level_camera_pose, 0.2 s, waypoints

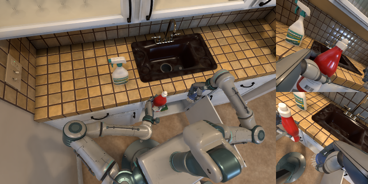R 385 811 330, -4 87 -50, -34 46 82, 32, tips 14 32 126, 25 81 124, 3 76 124, -12 90 119, -28 91 104. L 190 854 313, 79 37 48, 52 1 -85, 56, tips 15 -16 128, 21 -95 121, 3 -79 124, -17 -79 123, -30 -102 98. Camera 1863, 6 91 40, 100 -7 0
R596703333496587450466546582032t500500500i500500500m500500500r500500500l500500500 L548714328579537548552501415056t500500500i500500500m500500500r500500500l500500500

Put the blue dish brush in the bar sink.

R596702333496587451467545583017t503537485i499482499m502482495 L547713328579537548552501414041t497460491i501503501m501514497r502515498l501500500
